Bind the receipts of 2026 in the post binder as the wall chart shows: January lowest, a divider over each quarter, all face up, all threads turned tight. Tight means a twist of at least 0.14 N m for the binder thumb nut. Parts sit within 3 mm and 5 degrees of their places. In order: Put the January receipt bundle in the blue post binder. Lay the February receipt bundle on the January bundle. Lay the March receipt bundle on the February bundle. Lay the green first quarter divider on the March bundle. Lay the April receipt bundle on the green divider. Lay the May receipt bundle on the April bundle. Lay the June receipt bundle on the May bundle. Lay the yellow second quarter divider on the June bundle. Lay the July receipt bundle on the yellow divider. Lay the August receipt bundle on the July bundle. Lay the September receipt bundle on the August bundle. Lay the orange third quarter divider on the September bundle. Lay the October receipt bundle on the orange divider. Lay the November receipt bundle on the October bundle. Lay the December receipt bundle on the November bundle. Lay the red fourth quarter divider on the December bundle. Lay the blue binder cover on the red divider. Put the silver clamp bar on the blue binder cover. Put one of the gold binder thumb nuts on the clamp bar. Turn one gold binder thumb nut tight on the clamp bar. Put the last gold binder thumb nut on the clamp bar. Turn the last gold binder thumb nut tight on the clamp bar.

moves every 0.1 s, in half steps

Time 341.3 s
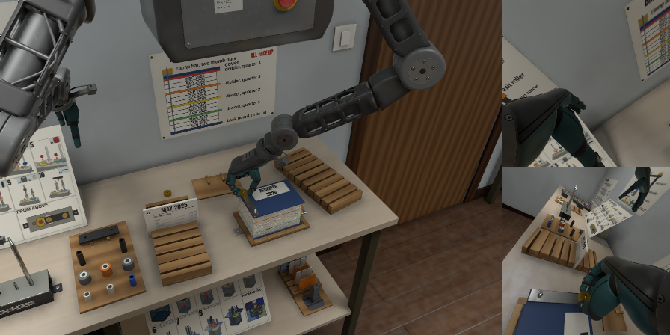C538 R492702484501600502400500505016t516532623i524561624m506564624r490543556e592604482 L382655489501600500540500408096t515512623i521394624m504394625r487393622e404586379

hold
hold
R497498503500498500500t504528489i497488495m499486494
R494498503t502514496i498494498m500493498
R494498503501498499500t500499500i500501500m500501500
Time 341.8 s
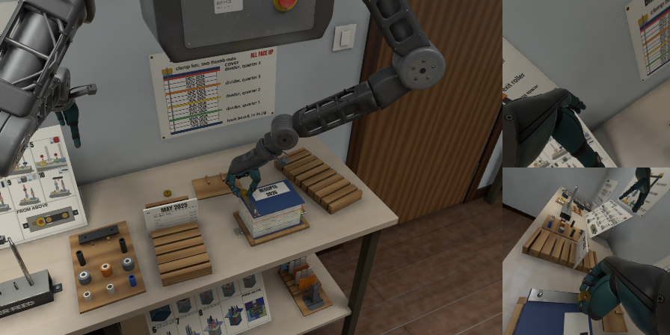C538 R492702484500600502400500504017t516531624i524562625m506563625r490543556e592605483 L382655489501600500540500408096t515512623i521394624m504394625r487393622e404586379

Rt500498500i501502500m500503500
Rt500497499i501504500m500506500
Rm500504500
Ri500502500m500501500
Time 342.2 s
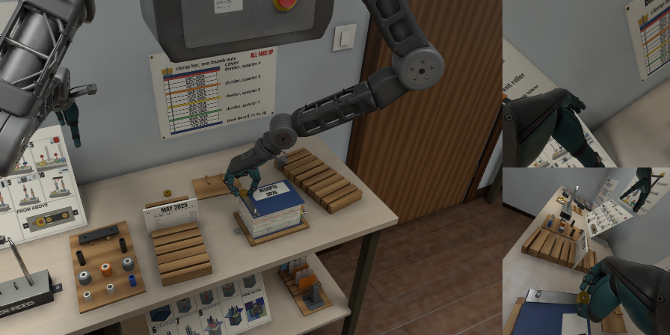C538 R492702484501600502400501504026t517526623i525566625m506568625r490543556e592605483 L382655489501600501540500408096t515512623i521394624m504394625r487393622e404586379

R500500500
R500500500500496500500
R500500500500484500500
R500500500500470500500
